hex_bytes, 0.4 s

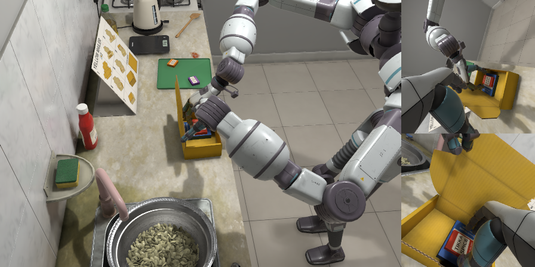R 15 1137 1214, -1 100 0, -99 -1 -16, 61, tips 21 18 153, 30 100 155, 6 99 154. L -17 978 1018, -54 82 20, -32 3 -95, 119, tips 21 14 152, 30 -130 154, 5 -130 154. Base. Camera 2112, 1 71 70, 100 -1 0

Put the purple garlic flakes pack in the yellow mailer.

48E7A762280580B7638348028128017FF7E97FC8057E67FF800800800800800800000800800800800800800800800800800800800
